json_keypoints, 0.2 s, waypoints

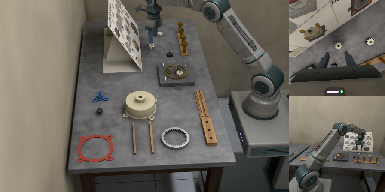R 522 -429 73, -1 0 -100, -45 -89 0, 50. Base. Camera 657 1277 1161, -4 -75 -66, -100 5 0
{"arm": {"points": [523.2, -429.6, 193.0, 537.8, -398.1, 72.9, 506.6, -460.4, 73.0]}, "base": [0.0, 0.0, 0.000]}

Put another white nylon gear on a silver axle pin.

{"arm": {"points": [527.9, -440.8, 175.2, 543.0, -409.7, 55.1, 511.8, -472.1, 55.3]}}
